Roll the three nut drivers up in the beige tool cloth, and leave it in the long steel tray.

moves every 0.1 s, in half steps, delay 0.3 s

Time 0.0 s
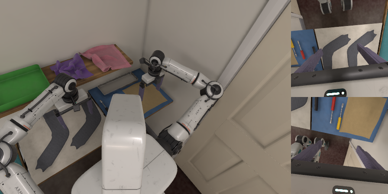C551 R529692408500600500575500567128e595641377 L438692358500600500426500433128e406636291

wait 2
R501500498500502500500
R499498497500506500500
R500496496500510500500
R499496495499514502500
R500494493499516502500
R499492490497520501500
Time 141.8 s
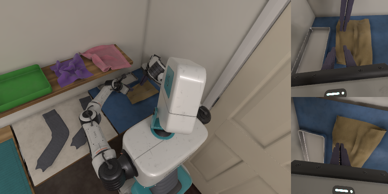C551 R519748477471596495566516426003e534651413 L501746465547569555576500435029e453687356

R485516498493496503500e500532507
R485504510499498502500e501520505
R485490517509500508500e498494496
R483482520517500515500
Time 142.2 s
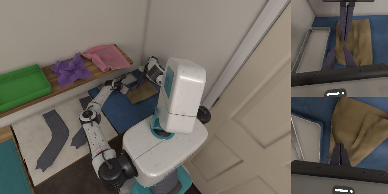C551 R513752471467593482571512430003e534658415 L501746465547569555576500435029e453687356

R481484524520500517500
R480496525520502517500
R480508525513500510500
R482512522505500503500
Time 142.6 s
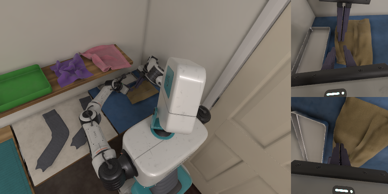C551 R509750476459591491570525433003e533656414 L501746465547569555576500435029e453687356

R490508513
hold
hold
R500500500
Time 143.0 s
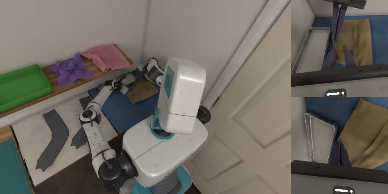C551 R506752480455589497568532434003e533658415 L501746465547569555576500435029e453687356

L497500501500500500511
L488492504500496500500
L480490509500492500500
L484508507
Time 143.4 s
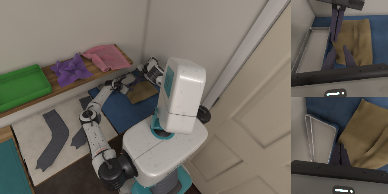C551 R506751480455589497568532434003e533658415 L501746465547569555576500435029e453687356

L493528503500498500478
L499522502
R502496501500500500509 L499506502500500500460
R511476504501504498500 L499500502
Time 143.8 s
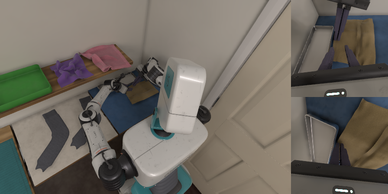C551 R506752480455589497568532434003e533658415 L498748467545569557579500438040e453688356

R524458510502510492519 L499500502
R550466525509520482500 L499500502
R576486541514530473513e484484476 L498500503
R588500548517534468500e484498481 L498500503
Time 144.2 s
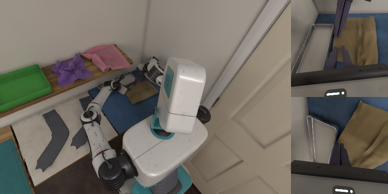C551 R509746482458591501566531431022e533654413 L498749467545569557579500438000e454689356

R584502546516532470500e484508484
R554502527511520481500 L497498501
R519500511
hold
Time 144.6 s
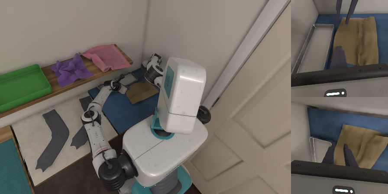C551 R526745490479596517555526421030e529654409 L497749468545569556578500438000e454689357

hold
hold
hold
R502512508499504483496 L493502508503496499521
R505524519498508468500 L488504516503494499500
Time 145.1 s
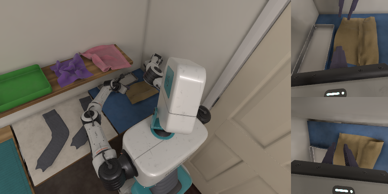C551 R528745492482596520554526420030e529654409 L497748468545569557579500438000e454689357

R502532515500508465500 L489512514501496498500
R505530510500508469500 L495518509
R502524504501504482500 L498518503
R502520501501502494500 L499518502
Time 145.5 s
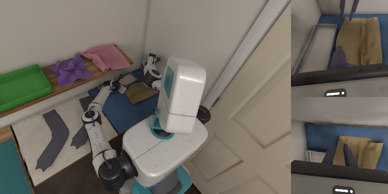C551 R529750494501598519554515417029e527663409 L495750470544568559580500440020e456690357

R500512500500500500500
L501508498
hold
hold
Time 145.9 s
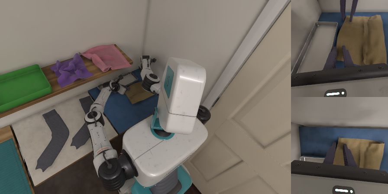C551 R530753495510598519553511416026e527668410 L495752471544568559580500440021e458692358

R500506500500500500492 L501508498499500502494
R501506498500500500483 L502508497499500502490
R501506498501500503500 L502508497497500501490
R502506497502500504500 L500508496497500501495
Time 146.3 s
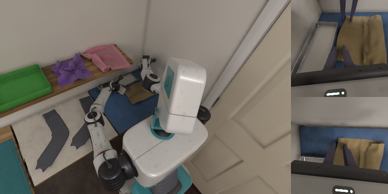C551 R530753495510598519553511416026e527668410 L495752471544568560580501441021e458692357

Re498486499
Re503482502
R500504500500500500495e506482506 L501508498498500499495
R500504500501500503500e503484502
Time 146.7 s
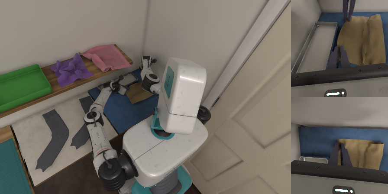C551 R530753494509598520553512416009e527666409 L495752470543568559580500441008e457691357

R500504500504500505500e498486496 L500508496
R501504498506500506500e495484490
R502504497507500504500e495480490 L500508496
R501504498505500503500
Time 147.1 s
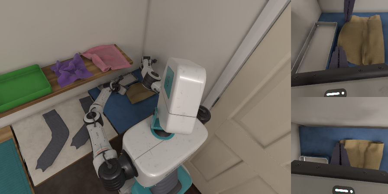C551 R530753494507597522553515416002e527663409 L496752470544567560581500441002e457692357

L502510497
hold
R501506498
hold
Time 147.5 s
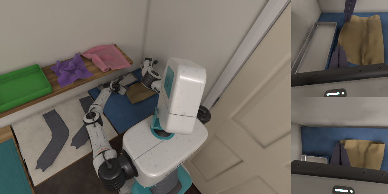C551 R530753494505597525553519417002e526660408 L496752470544567560581500441002e456692357

L502508497
R505488491496498507500 L506490490496502502500
R514462480492496514500 L513464478495506504500
R528448461491494515500 L528448461495512504500e461456491
R540454440488494516500 L539452442495520504500e456456480
